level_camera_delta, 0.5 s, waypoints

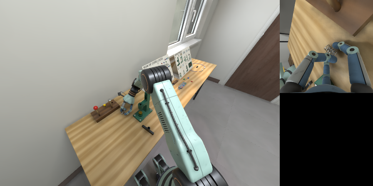R -139 613 450, -48 71 -52, 47 71 53, 35, tips 0 22 119, 23 14 148, -23 14 148. Base. Head -35 42. Camera 640, 0 67 74, 100 0 0

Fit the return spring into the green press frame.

R500504500500500500498t500500500i498500500m502500500 B500500500 E500500
